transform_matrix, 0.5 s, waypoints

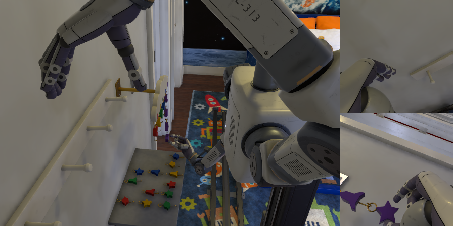R 311 -544 129, 92 -11 37, -12 -99 0, 22, tips 15 21 124, 16 71 125, 7 45 64, -10 43 56, -22 41 51. L 414 368 921, 0 0 -100, -100 0 0, 96, tips 15 12 123, 21 -106 124, 4 -106 125, -13 -107 122, -28 -104 102. Base. Camera 310 763 1120, 1 -85 -53, -100 -1 0
right matrix: -0.365 -0.116 0.924 0.311 0.043 -0.993 -0.108 -0.544 0.930 0.000 0.368 0.129; gripper: 0.022; thumb: 0.015 0.021 0.124; index: 0.016 0.071 0.125; middle: 0.007 0.045 0.064; ring: -0.010 0.043 0.056; little: -0.022 0.041 0.051
left matrix: 0.001 -1.000 0.000 0.414 -1.000 -0.001 -0.001 0.368 0.001 0.000 -1.000 0.921; gripper: 0.096; thumb: 0.015 0.012 0.123; index: 0.021 -0.106 0.124; middle: 0.004 -0.106 0.125; ring: -0.013 -0.107 0.122; little: -0.028 -0.104 0.102
base: 0.000 0.000 0.000

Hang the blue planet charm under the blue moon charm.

right matrix: -0.019 -0.157 0.987 0.270 -0.019 -0.987 -0.157 -0.539 1.000 -0.022 0.016 0.126; gripper: 0.037; thumb: 0.015 0.010 0.124; index: 0.015 0.083 0.125; middle: 0.007 0.043 0.074; ring: -0.010 0.040 0.065; little: -0.022 0.039 0.059
left matrix: 0.001 -1.000 0.001 0.413 -1.000 -0.001 -0.002 0.368 0.002 -0.001 -1.000 0.921
base: 0.000 -0.001 0.000
